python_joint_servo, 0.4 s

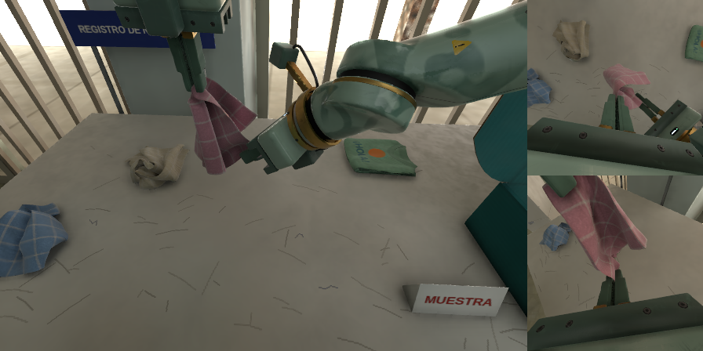R joints 146 22 -123 115 -103 25 39, 533 41 188, 40 62 -68, 85 -53 2, 2. L joints 150 25 -108 88 152 -106 87, 548 114 297, 21 0 -98, -9 -100 -2, 3. Torso joints 187. Base. Head 3 42. Camera 220 5 425, 74 4 -67, 5 -100 0
right.servo_j([2.555, 0.380, -2.151, 2.007, -1.792, 0.432, 0.689])
right.gripper.move(0.002)
left.servo_j([2.615, 0.429, -1.884, 1.542, 2.660, -1.857, 1.515])
left.gripper.move(0.003)
torso.move(0.187)
base.move(0.000, 0.000, 0.000)
head.move(0.052, 0.734)

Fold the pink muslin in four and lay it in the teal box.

right.servo_j([2.534, 0.458, -2.030, 1.887, -1.303, 0.709, -0.089])
right.gripper.move(0.000)
left.servo_j([2.601, 0.455, -1.869, 1.560, 2.645, -1.847, 1.484])
left.gripper.move(0.000)
